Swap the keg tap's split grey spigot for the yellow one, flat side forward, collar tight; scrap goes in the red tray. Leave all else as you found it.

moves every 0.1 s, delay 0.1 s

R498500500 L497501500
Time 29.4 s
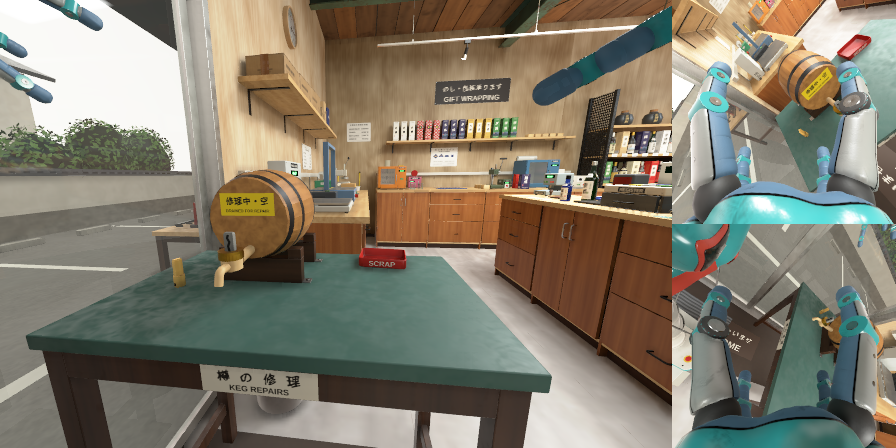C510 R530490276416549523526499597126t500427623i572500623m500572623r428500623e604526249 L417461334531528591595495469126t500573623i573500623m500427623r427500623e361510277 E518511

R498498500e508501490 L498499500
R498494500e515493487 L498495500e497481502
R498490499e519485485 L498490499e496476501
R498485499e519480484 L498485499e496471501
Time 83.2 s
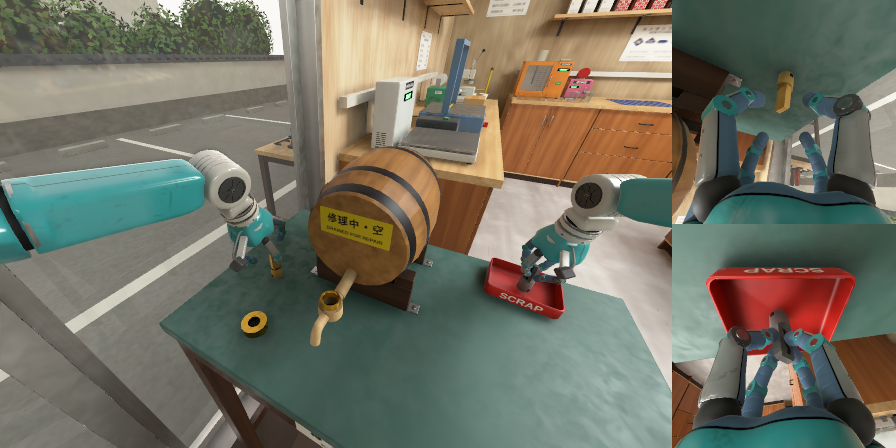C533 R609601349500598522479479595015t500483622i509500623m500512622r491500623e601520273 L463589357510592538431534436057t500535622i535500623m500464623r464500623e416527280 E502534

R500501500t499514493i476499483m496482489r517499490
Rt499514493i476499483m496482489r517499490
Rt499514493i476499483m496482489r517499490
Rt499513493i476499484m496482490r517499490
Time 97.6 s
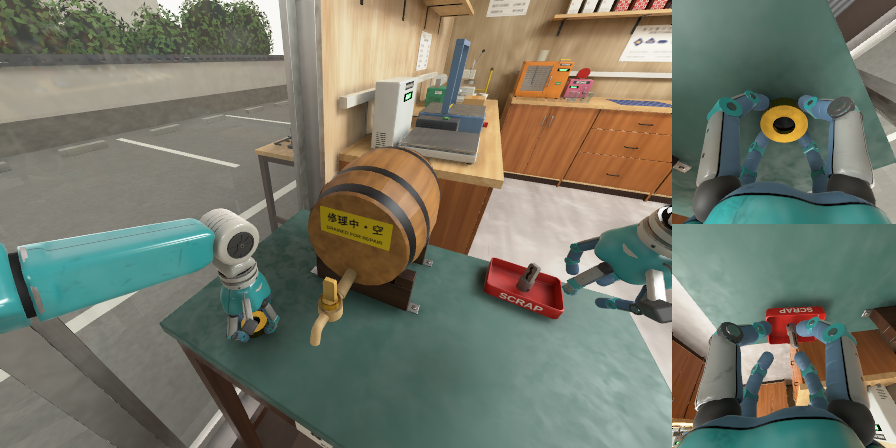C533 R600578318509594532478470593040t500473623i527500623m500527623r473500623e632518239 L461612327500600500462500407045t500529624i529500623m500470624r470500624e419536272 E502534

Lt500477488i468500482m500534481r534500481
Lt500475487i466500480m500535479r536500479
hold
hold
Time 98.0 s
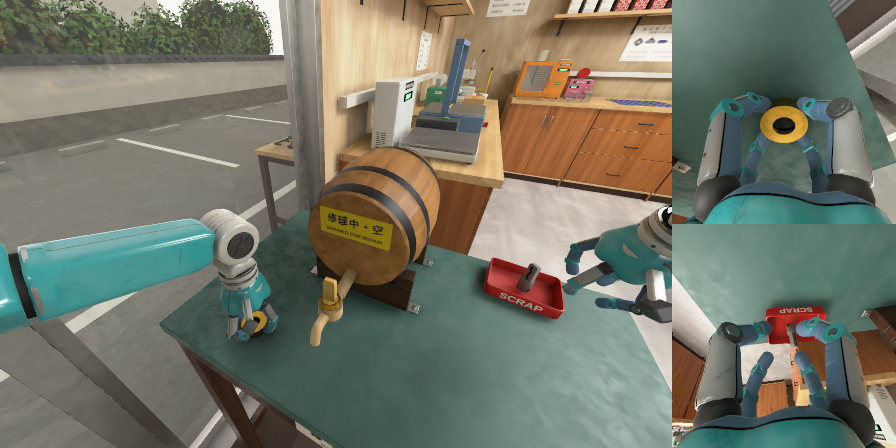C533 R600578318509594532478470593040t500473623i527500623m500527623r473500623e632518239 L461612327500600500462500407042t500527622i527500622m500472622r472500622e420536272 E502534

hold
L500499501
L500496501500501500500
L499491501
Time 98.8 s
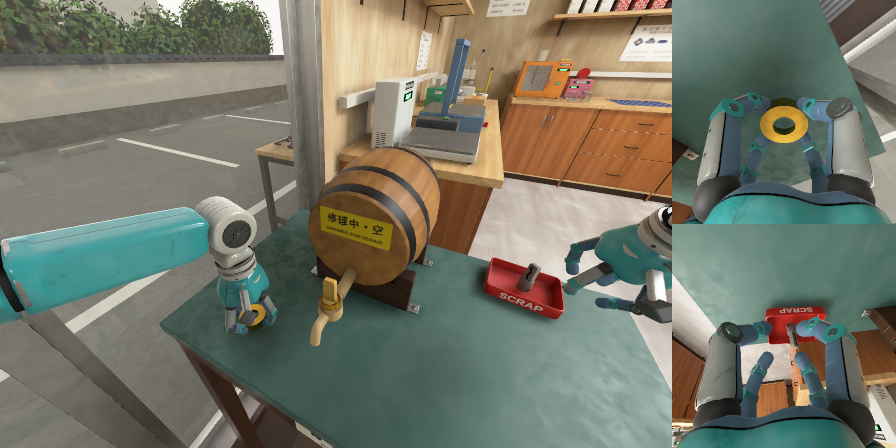C533 R600578318509594532478470593040t500473623i527500623m500527623r473500623e632518239 L461603327501600503468503405042t500527622i527500622m500472622r472500622e414535270 E502534

L504453500506474496500
L507451499505471496500e492500497
L511452499504470495500
L517454498503468495500
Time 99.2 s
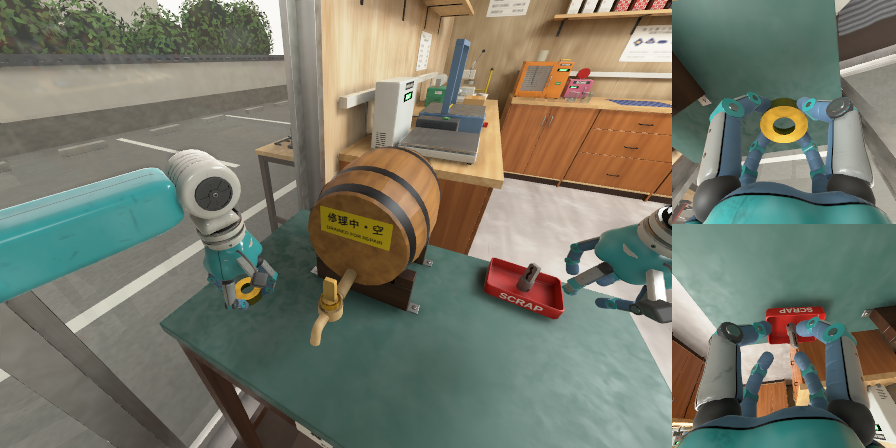C533 R600578318509594532478470593040t500473623i527500623m500527623r473500623e632518239 L464579326504599513513513402042t500527622i527500622m500472622r472500622e410536269 E502534

L523460497501467495500
L533468495498466496500
L541478494495466497500
L547489493492467498500
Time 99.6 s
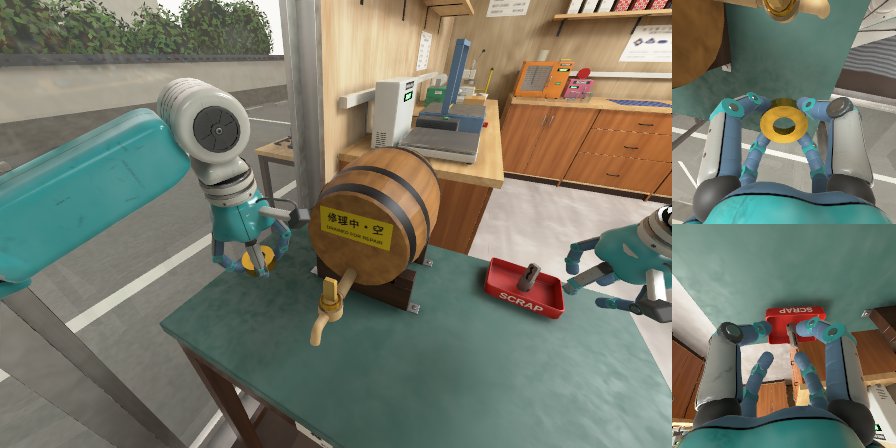C533 R600577318509594532478470593040t500473623i527500623m500527623r473500623e632518239 L475566324504599514554510416042t500527622i527500622m500472622r472500622e425537271 E502534

L547498493491469499500
L541504493492472500500
L532507494494476501500
L520511497496483501500
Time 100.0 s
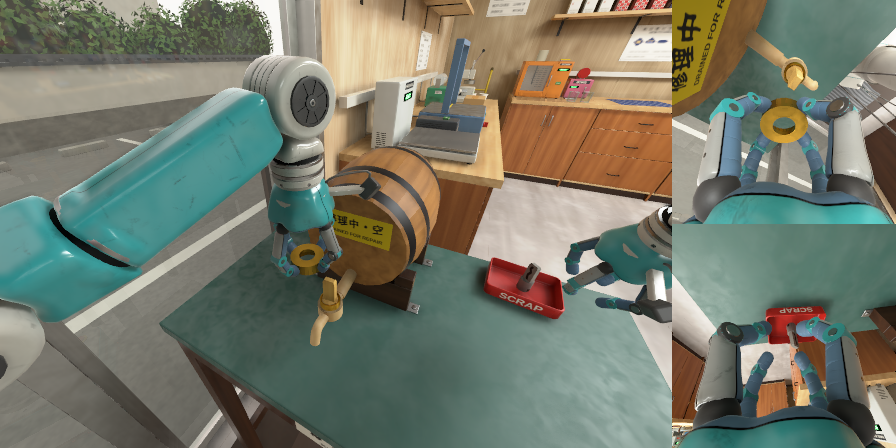C533 R600578318509594532478470593040t500473623i527500623m500527623r473500623e632518239 L494565320500600503585501447042t500527622i527500622m500472622r472500622e445535271 E502534

L511511499498489500500
L504508501499494500500
L500503501500498500500
L499501501
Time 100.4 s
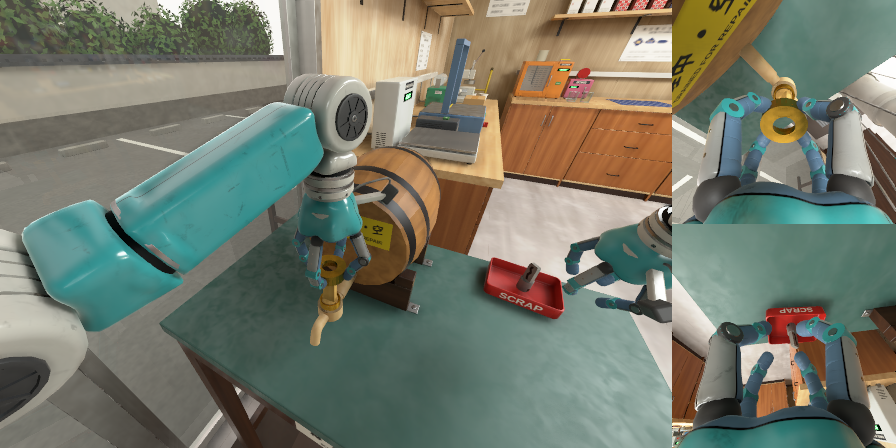C533 R600578318509594532478470593040t500473623i527500623m500527623r473500623e632518239 L499568319499600500592501460042t500527622i527500622m500472622r472500622e449534270 E502534

hold
hold
L499503501500500499500
L499504501500499499500
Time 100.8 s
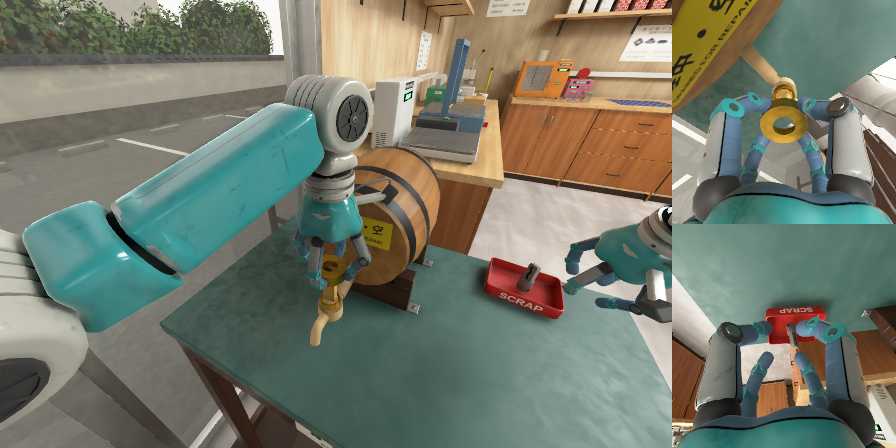C533 R600578318509594532478470593040t500473623i527500623m500527623r473500623e632518239 L499568319500600501592500460042t500527622i527500622m500472622r472500622e448535270 E502534

L499505501
L499506501
L499507501
L499507501
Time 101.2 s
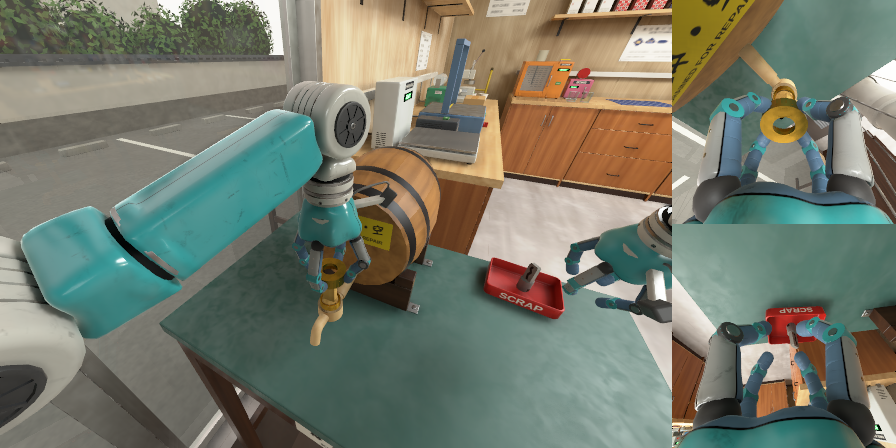C533 R600578318509594532478470593040t500473623i527500623m500527623r473500623e632518239 L499570319500600501592500461042t500527622i527500622m500472622r472500622e448535269 E502534

L499507501
L499507501
L500507501
L499507501m499534480e497500501
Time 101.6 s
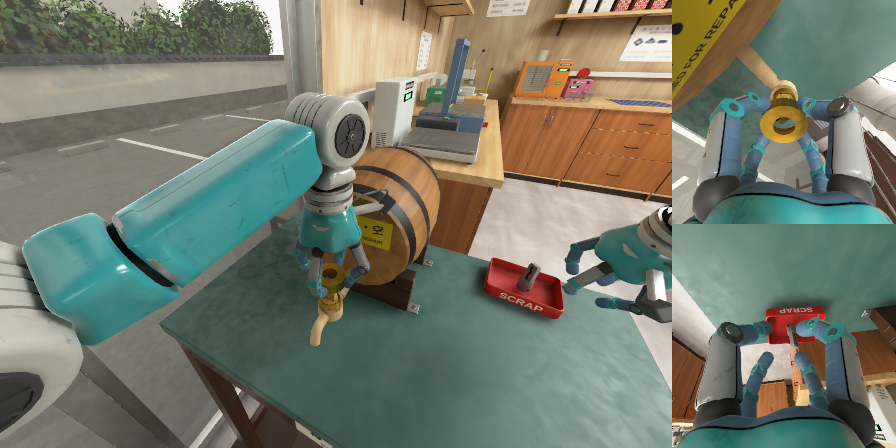C533 R600578318509594532478470593040t500473623i527500623m500527623r473500623e632518239 L498573319500600501592500461042t500527622i527500622m500472622r472500622e448536269 E502534

L499507501m499534480
L499506501m499534480
L500506501m499534480
L499507501m499534480
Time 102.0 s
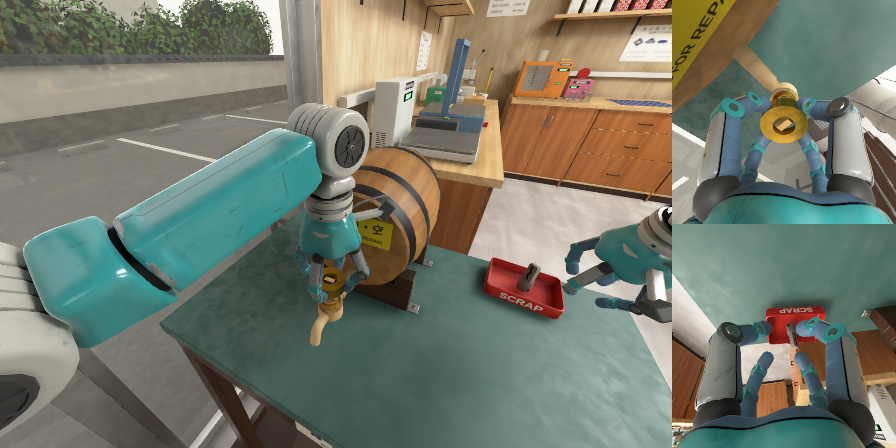C533 R600578318509594532478470593040t500473623i527500623m500527623r473500623e632518239 L499575319500600501592500461042t500527622i527500622m500472622r472500622e447536269 E502534

L499507500m499534480
L499507501m499534480
L499506501t500476487m499534480
L499506501m499534480
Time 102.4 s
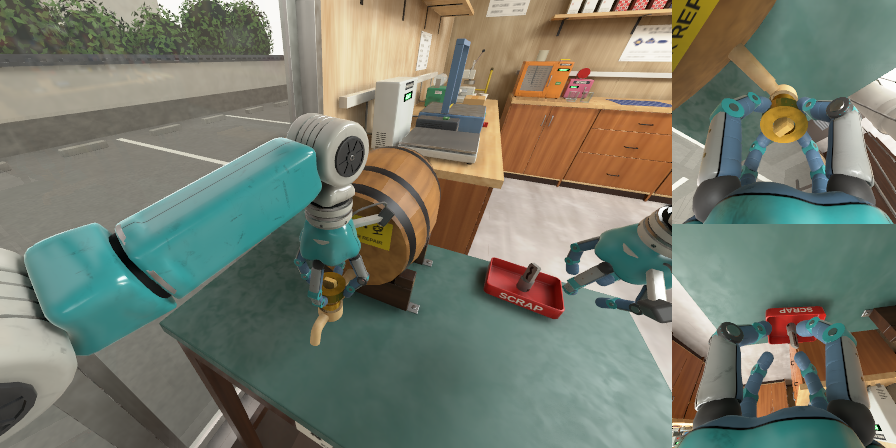C533 R600577318509594532478470593040t500473623i527500623m500527623r473500623e632518239 L499578319500600501592500461042t500527622i527500622m500472622r472500622e447536268 E502534

L499507501m499534480
L499507501m498535480
L500507501m498535480
L500507501m498535480
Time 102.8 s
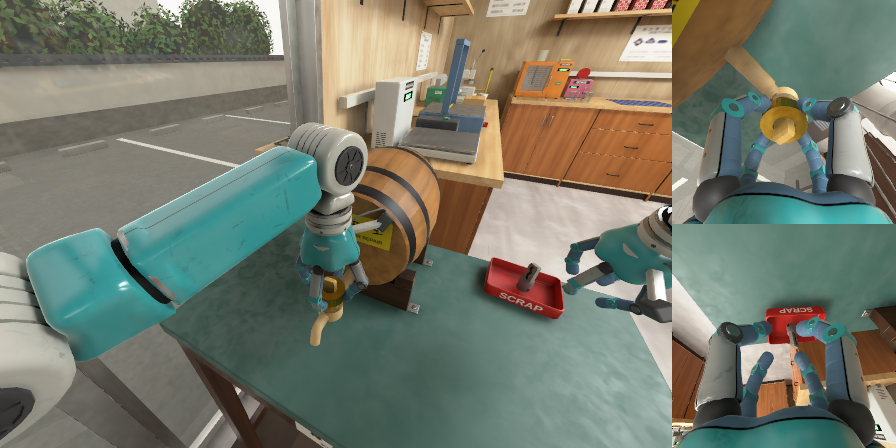C533 R600577318509594532478470593040t500473623i527500623m500527623r473500623e632518239 L498580319500600501592500461042t500527622i527500622m500472622r472500622e448537268 E502534

L499506501m498535480
L499506501m498535480r535500479
L499507501m498535480
L499507501m498535480
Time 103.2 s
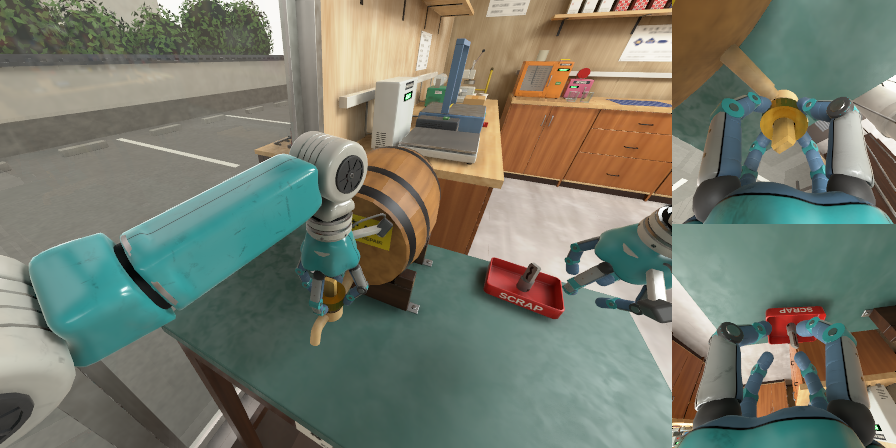C533 R600577318509594532478470593040t500473623i527500623m500527623r473500623e632518239 L499583319500600501592500461042t500527622i527500622m500472622r472500622e448537267 E502534

L499506501m498535480
L499501501m498535480
Lm498535480
Lm498535480
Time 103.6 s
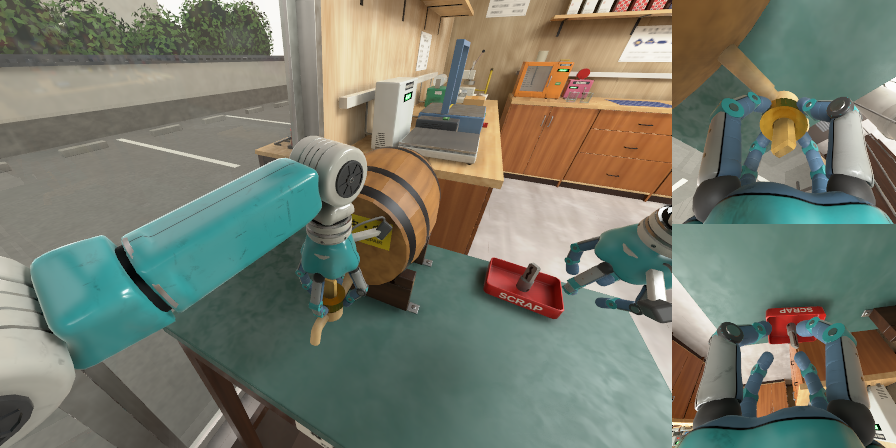C533 R600578318509594532478470593040t500473623i527500623m500527623r473500623e632518240 L498583319500600501592500461042t500527622i527500622m500472622r472500622e448537268 E502534

Lm498535480
Lm498535480
Lm498535480
L499501501500506499500m498535480
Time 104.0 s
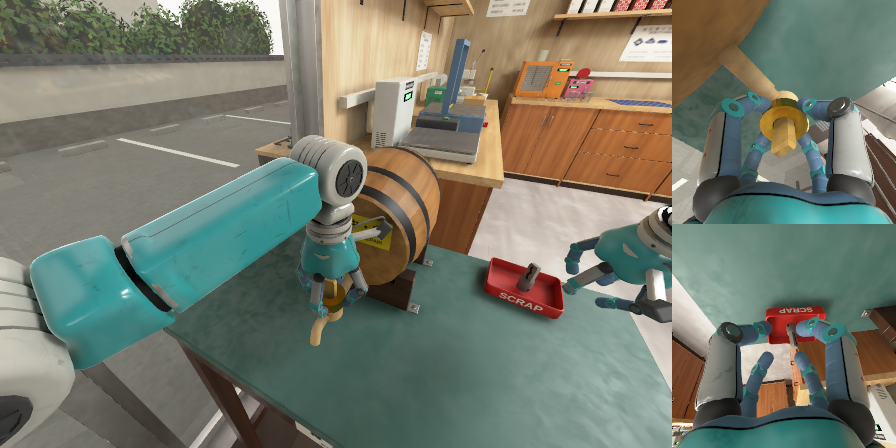C533 R600577318509594532478470593040t500473623i527500623m500527623r473500623e632518239 L498583319500600501592500461042t500527622i527500622m500472622r472500622e448537267 E502534

L500502501500517499500m498535480
L500502501500532500500m498535480
L500502500500547500500m498535480
L500502500500556499500m498535480
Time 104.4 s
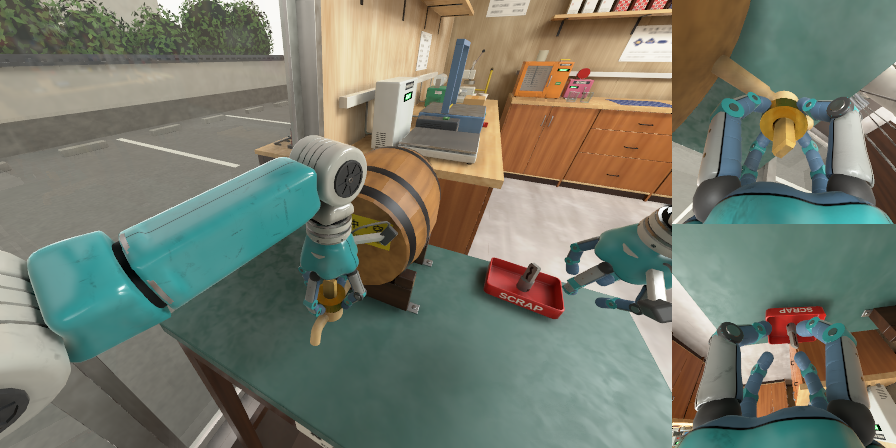C533 R600577318509594532478470593040t500473623i527500623m500527623r473500623e632518240 L499583319500600501574501432042t500527622i527500622m500472622r472500622e445536270 E502534

L499502500499559499500t500477488m498535480
L499502500499559500500m498535480
L499502500500559500500m498535480
L499502500500560499500m498535480e488487515
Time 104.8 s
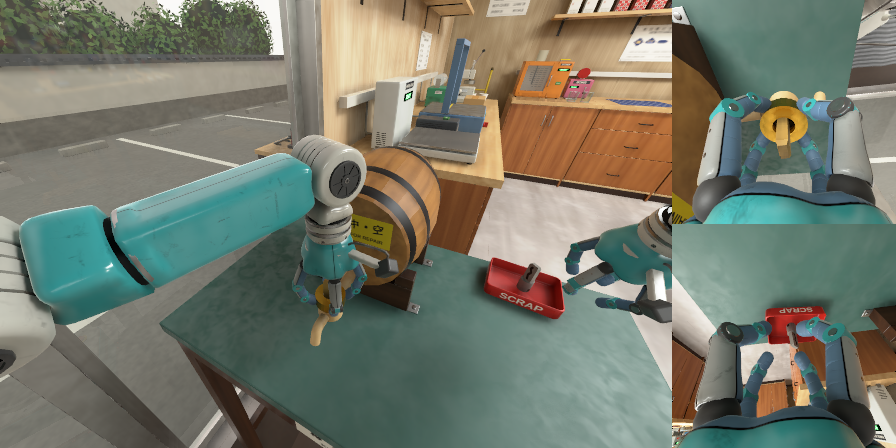C533 R600578318509594532478470593040t500473623i527500623m500527623r473500623e632518239 L498583319500600500496500400042t500527622i527500622m500472622r472500622e440532276 E502534

L499502500499560499500m498535480
L499502500499559500500m498535480
L499502500500559500500m498535480
L499502500500560499500m498535480
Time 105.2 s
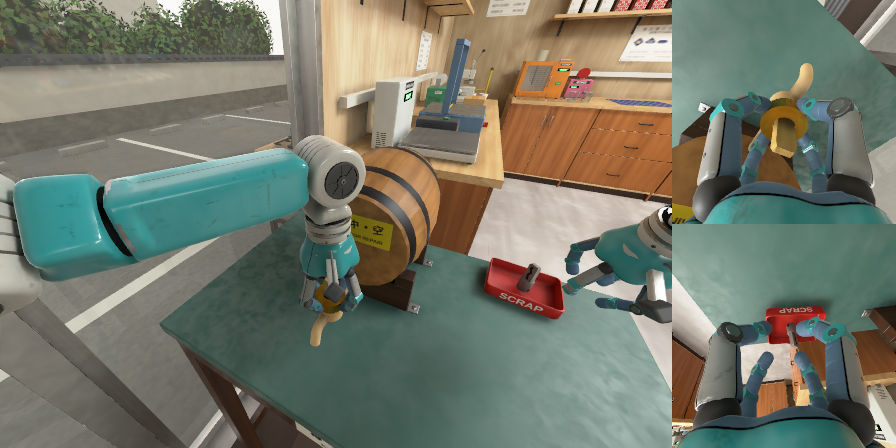C533 R600578318509594532478470593040t500473623i527500623m500527623r473500623e632518239 L498583319500600500421500439042t500527622i527500622m500472622r472500622e436526281 E502534

L499502501500560499500m498535480
L499502501500560500500m498535480
L499502501500560500500m498535480
L499503501500559500500m498535480
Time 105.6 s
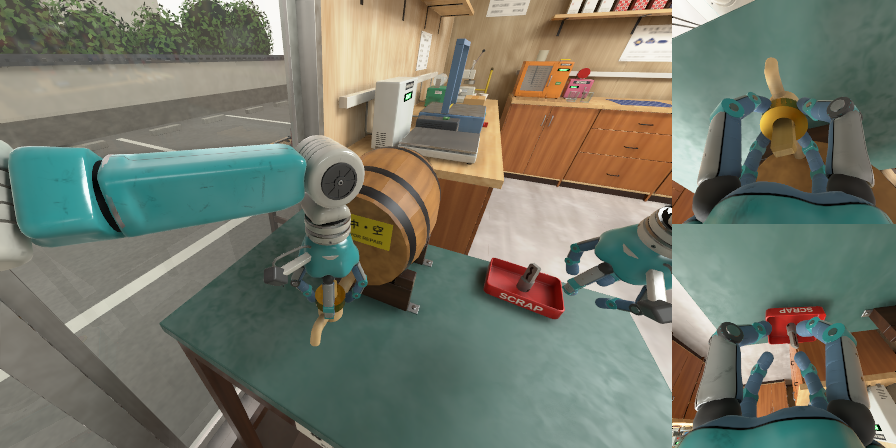C533 R600578318509594532478470593040t500473623i527500623m500527623r473500623e632518239 L498583319500600500403500524042t500527622i527500622m500472622r472500622e435521286 E502534

L499503501500559500500m498534480
L499502501500560500500m498534480
L499503501500560500500m498534480
L499503502500560500500m498534480
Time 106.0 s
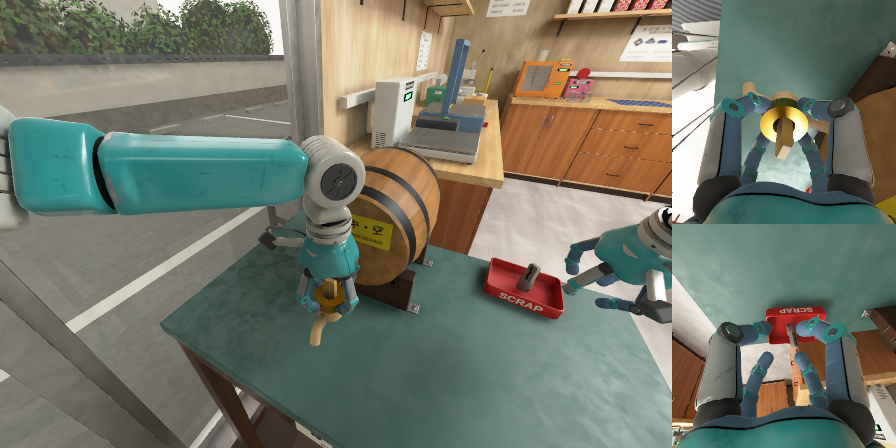C533 R600578318509594532478470593040t500473623i527500623m500527623r473500623e632518239 L498584319499600500466500594042t500527622i527500622m500472622r472500622e434516289 E502534

L499503502500560499500m498534480
L499503502500555499500m498534480
L500503502500543500500m498534480
L500503502500528500500m498534480
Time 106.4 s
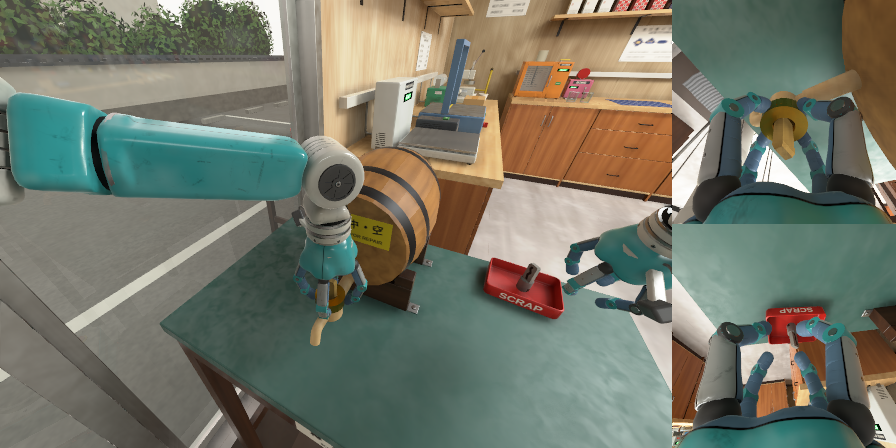C533 R600578318509594532478470593040t500473623i527500623m500527623r473500623e632518240 L498584319500600500536500593042t500527622i527500622m500472622r472500622e435512291 E502534

L499503502500513500500m498535480
Lm497535480
Lm497534480
Lm497534480
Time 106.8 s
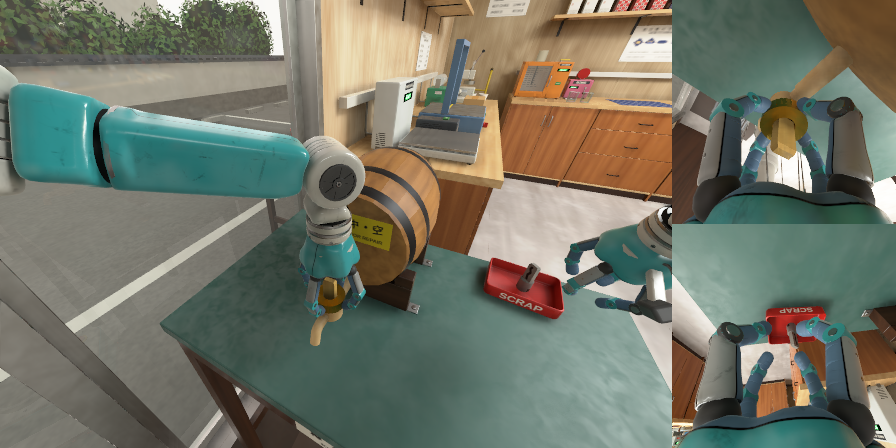C533 R600578318509594532478470593040t500473623i527500623m500527623r473500623e632518240 L498584319499600500552500585042t500527622i527500622m500472622r472500622e435512292 E502534

L499503501t500486495i480500492m498521491r521500491
L499503501500500499500t500499500i498500500m500502500r502500500
Lt500501500i501500500m500499500r499500500
Lt500502500i502500500m500498500r498500500
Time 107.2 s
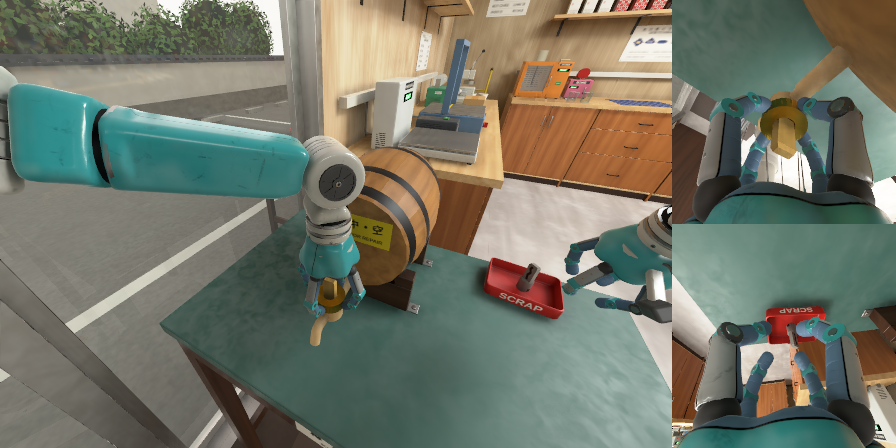C533 R600578318509594532478470593040t500473623i527500623m500527623r473500623e632518240 L498584319500600500553500585044t500528622i528500622m500471623r471500623e434512291 E502534

L500503500500494500500t500503500i503500500m500497500r497500500
L500503501500483500500t500505500i505500500m500495500r495500500
L499501501500469500500t500506500i506500500
L499500501500454500500t500504500
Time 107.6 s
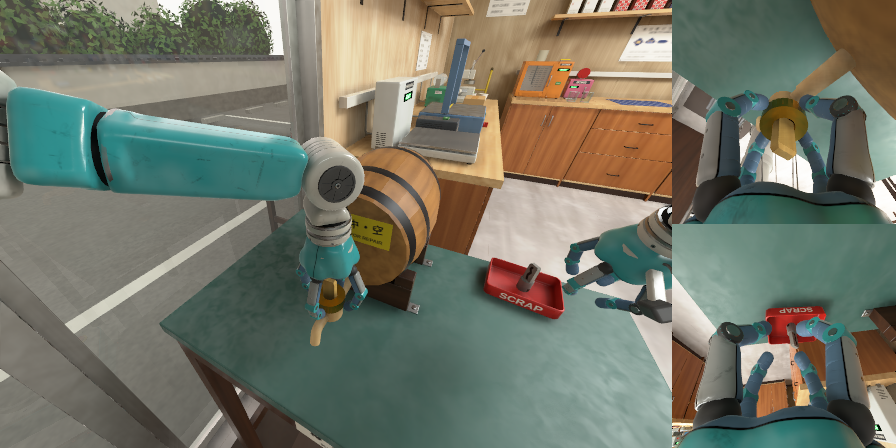C533 R600578318509594532478470593040t500473623i527500623m500527623r473500623e632518239 L498584319500600500537500593053t500533622i532500623m500467623r467500623e434513290 E502534

L500500501500445500500
L500501501500441500500t500500501e500507496
L499501501500440500500
L499501501500440500500i500500501
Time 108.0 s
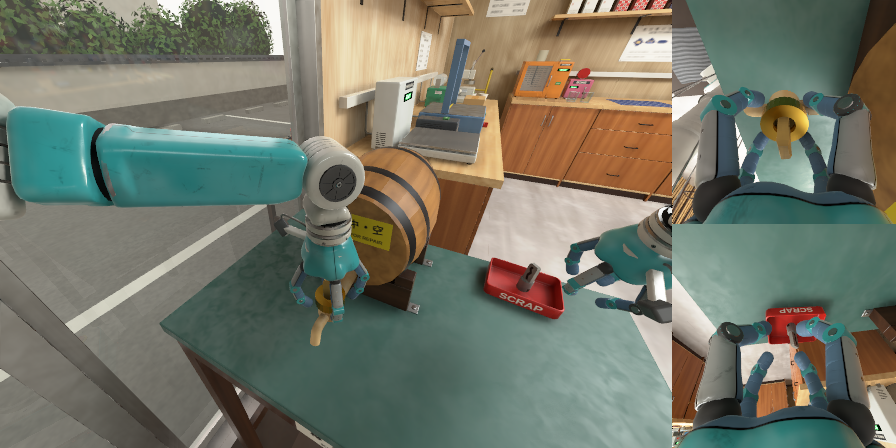C533 R600578318509594532478470593040t500473623i527500623m500527623r473500623e632518239 L498583319500600501459499591058t500536623i536500623m500465623r465500623e434517289 E502534

L499501501500440500500
L499501501499441501500
L500502501499441500500
L500502501500440500500
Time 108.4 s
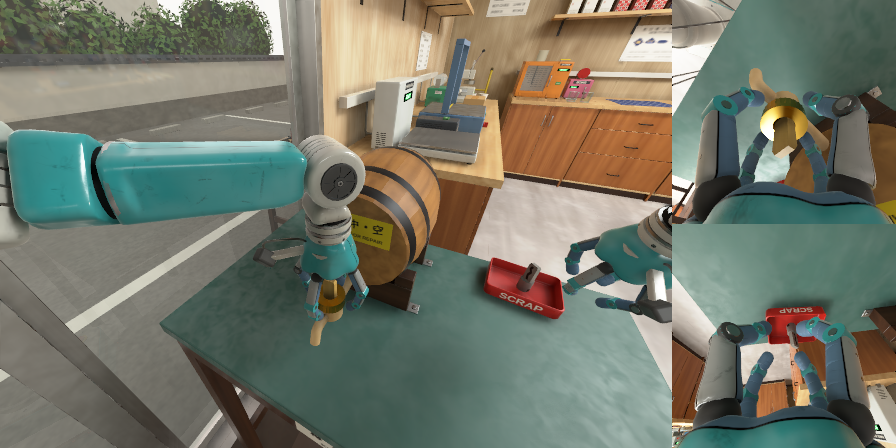C533 R600577318509594532478470593040t500473623i527500623m500527623r473500623e632518239 L498583319500600500403500526057t500535623i536500623m500465623r465500623e435522285 E502534

L498501501500440500500
L499501501500441500500
L499502501500441501500
L499502501499440500500
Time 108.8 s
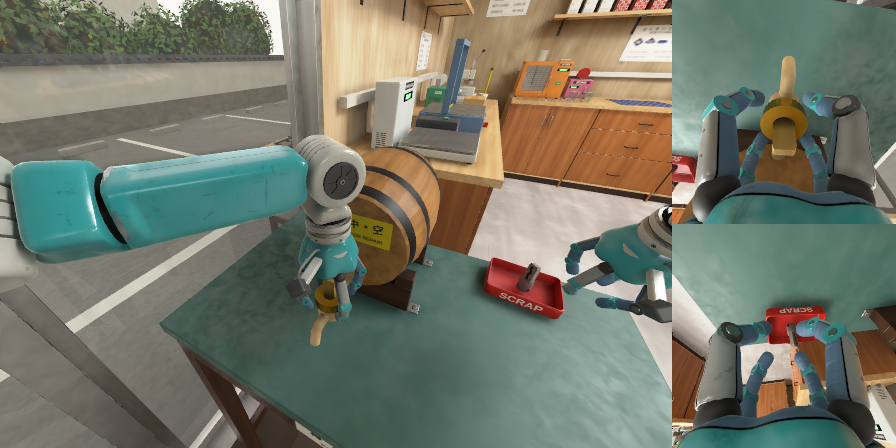C533 R600577318509594532478470593040t500473623i527500623m500527623r473500623e632518239 L498583319499600500425500433057t500535623i536500624m500465623r465500623e437527280 E502534

L499502501500440500500
L499501501500441500500
L499501501500441500500e508509490
L499501501500441500500
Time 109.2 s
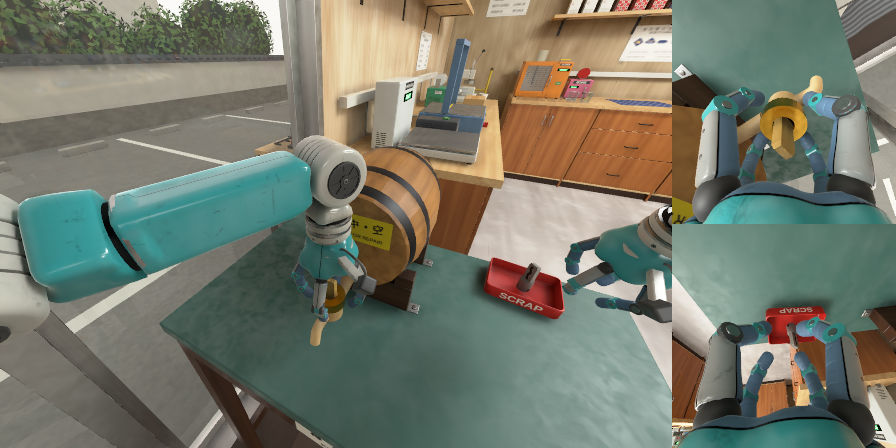C533 R600578318509594532478470593040t500473623i527500623m500527623r473500623e632518239 L498583319500600500505500400057t500535623i536500624m500465623r465500623e441532275 E502534

L499502502500441500500
L499502501499440500500
L500501501499445500500
L499501501500458501500
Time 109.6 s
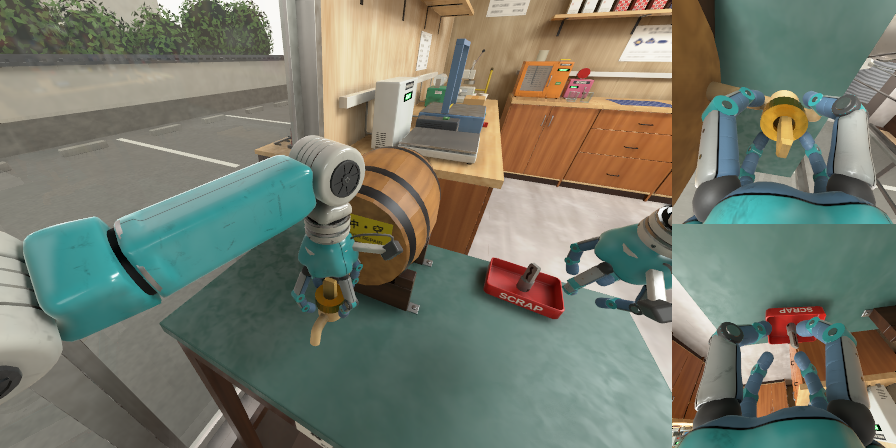C533 R600578318509594532478470593040t500473623i527500623m500527623r473500623e632518239 L498583319501600499573499431057t500535623i536500624m500465623r465500623e446536269 E502534

L499502501500473501500
L499502501500487500500
hold
hold
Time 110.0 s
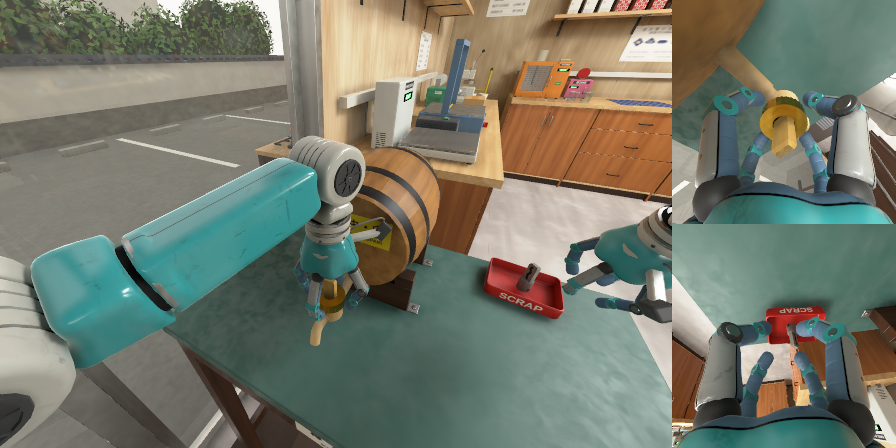C533 R600578318509594532478470593040t500473623i527500623m500527623r473500623e632518239 L498583319500600499592499460057t500535623i536500624m500465623r465500623e448537267 E502534

L500501502500501500500t500496500i496500500m500502501r502500501
L500501502500502500500t500489500i489500500m500510501r510500501
Lt500494499i491500498m500508499r508500499
Lt500497500i497500500m500503500r503500500
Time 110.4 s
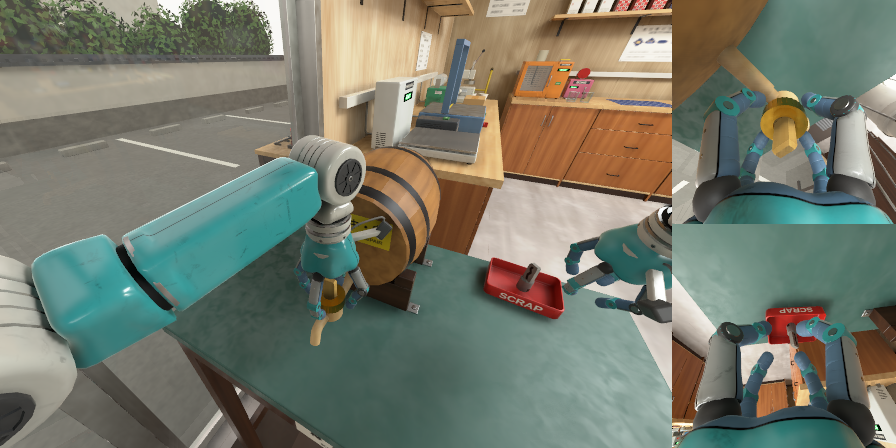C533 R600578318509594532478470593040t500473623i527500623m500527623r473500623e632518239 L499583319500600500591499458048t500529624i531500624m500469624r469500624e448537268 E502534

Lt500496499i496500499m500505499r505500499
L499502502500502500500t500486495i483500494m500518494r517500494
L499502502500511500500t500478491i472500487m500529487r529500487
L499501501500524500500t500476488i468500483m500533482r533500482
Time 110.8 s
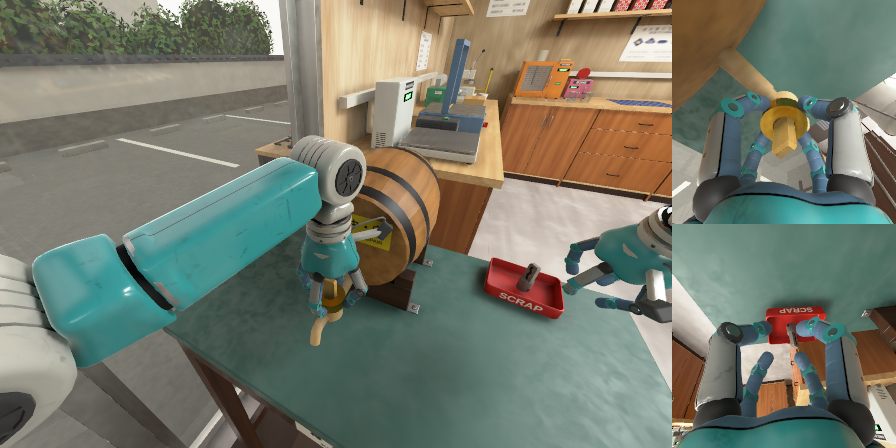C533 R600578318509594532478470593040t500473623i527500623m500527623r473500623e632518240 L498583319500600500588500452043t500528623i527500623m500471623r471500623e447537268 E502534

L499501501500540500500m500532483e488494512
L499501502500553499500r532500483
L499501502500558499500t500477489
L499501502500559499500
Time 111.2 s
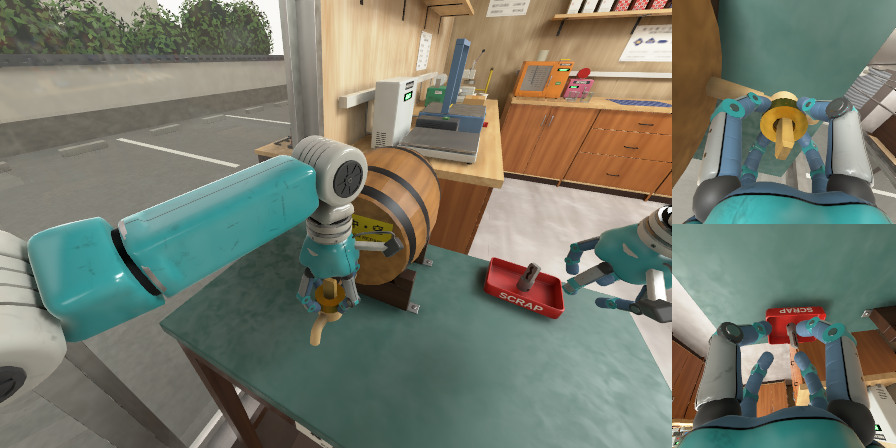C533 R600577318509594532478470593040t500473623i527500623m500527623r473500623e632518240 L499583319500600499536500407042t500527623i527500623m500472623r472500623e443534273 E502534

L499501502500560500500
L499501502500560500500
L499501502500560499500
L500501502500559499500
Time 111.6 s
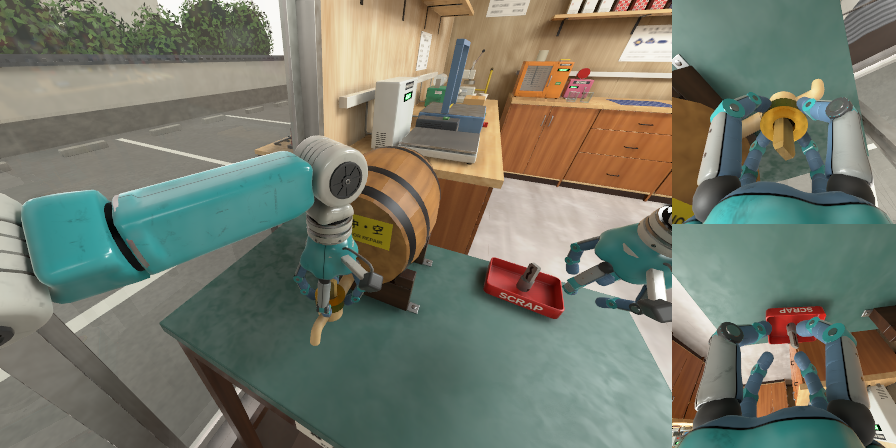C533 R600577318509594532478470593040t500473623i527500623m500527623r473500623e632518240 L498583319499600500460499408042t500527623i527500623m500472623r472500623e439529279 E502534

L500501502500560499500
L500502502500560499500
L500502502500560499500
L500501502500559499500
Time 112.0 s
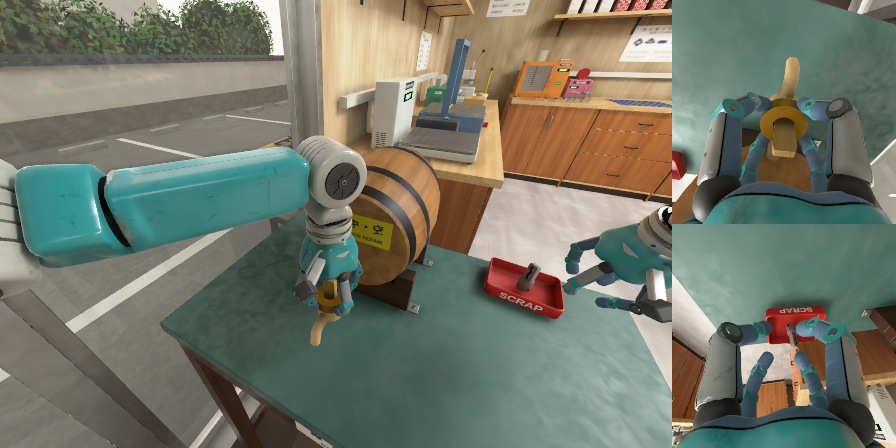C533 R600577318509594532478470593040t500473623i527500623m500527623r473500623e632518240 L498584319499600500404499473042t500527623i527500623m500472623r472500623e436524283 E502534

L500502502500559500500
L500502501500560500500
L500502501500560499500e496485510
L500502501500560499500
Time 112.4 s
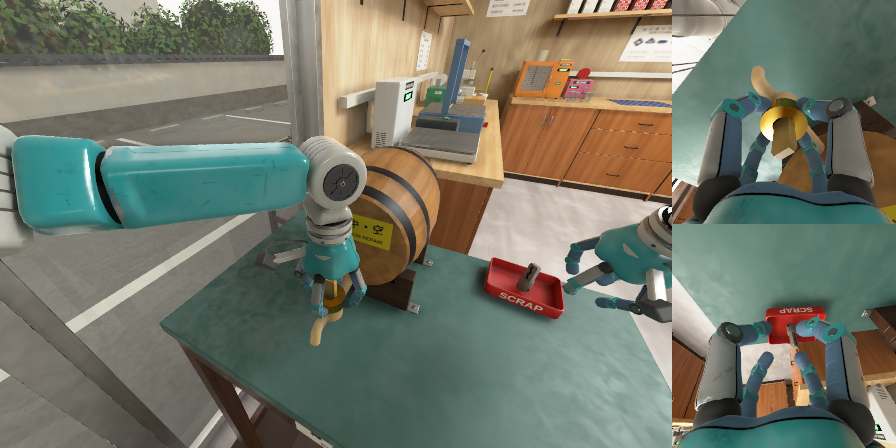C533 R600577318509594532478470593040t500473623i527500623m500527623r473500623e632518239 L498584319499600500418499557042t500527623i527500623m500472623r472500623e435519287 E502534

L500502501500559499500
L500502501500560499500
L500502500500560500500
L500502500500558500500
